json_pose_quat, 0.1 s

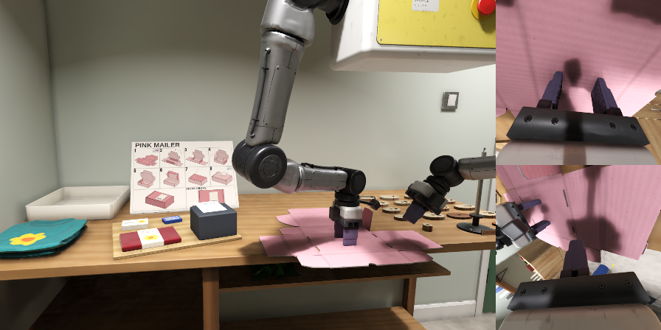R 195 -163 77, -1 60 -80, 1 -80 -60, 0. L 216 26 15, 0 0 -100, -100 -1 0, 50. Base. Camera -626 417 366, 98 -11 -15, -11 -99 1
{"right": {"position": [0.195, -0.163, 0.077], "rotation": [0.319, -0.948, -0.007, 0.003], "gripper": 0.000}, "left": {"position": [0.216, 0.026, 0.015], "rotation": [0.000, 0.712, -0.702, 0.000], "gripper": 0.050}, "base": [0.000, 0.000, 0.000]}

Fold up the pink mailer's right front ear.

{"right": {"position": [0.141, -0.182, 0.057], "rotation": [0.384, -0.923, -0.007, 0.003]}, "left": {"position": [0.216, 0.027, 0.006], "rotation": [0.000, 0.712, -0.702, -0.001]}}
